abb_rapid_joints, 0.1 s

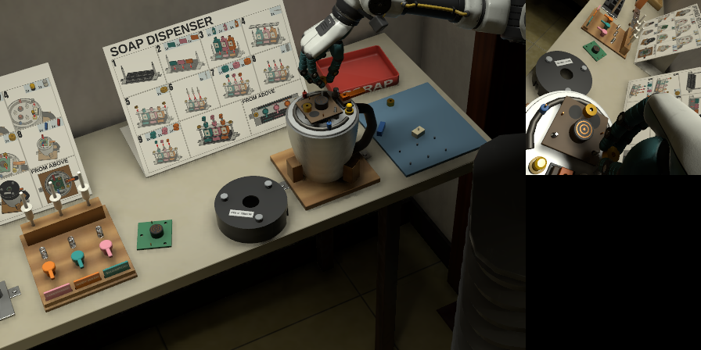R joints 6 54 111 64 -72 -11, 450 -389 1026, -2 -1 -100, 88 47 -2, 7, tips 15 36 124, 23 55 125, 5 61 125, -10 43 56, -22 42 50. Torso joints 452. Base. Camera 206 1011 2150, 19 -69 -70, -98 -20 -7
MoveAbsJ [6.0,54.5,110.6,64.3,-72.4,-10.9], vmax, fine, tool0;
g_MoveTo 7.0;
Set_thumb [14.5,36.1,123.9];
Set_index [23.2,55.4,124.9];
Set_middle [5.5,60.7,125.3];
Set_ring [-9.8,42.7,55.7];
Set_little [-21.7,41.6,50.5];
Set_torso [451.7];
Set_base [0.0,0.0,0.0];

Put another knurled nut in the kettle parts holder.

MoveAbsJ [2.4,59.1,113.0,58.4,-71.2,2.4], vmax, fine, tool0;
g_MoveTo 0.0;
Set_thumb [15.4,52.0,117.9];
Set_index [21.8,49.2,122.7];
Set_middle [5.5,49.9,120.6];
Set_ring [-9.9,42.9,55.4];
Set_little [-21.4,41.7,50.5];
Set_base [-0.1,0.0,0.0];
